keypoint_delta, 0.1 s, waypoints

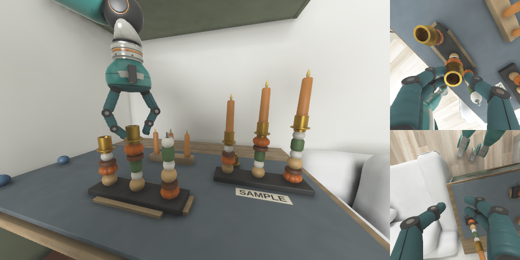R 254 -48 56, 1 100 0, -91 1 42, 34, tips 0 -26 146, 12 25 147, -12 25 147. L -143 58 301, 0 100 0, 84 0 55, 34, tips 0 26 145, 12 -25 147, -12 -25 146. Base. Head 46 11. Camera 246, 0 19 98, 100 0 0

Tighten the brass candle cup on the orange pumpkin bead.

R500500499496500503504500499t500501500i500500500m500500500 L501500501482499520514499478t500500500i500500500m500499500 B500500500 E499500
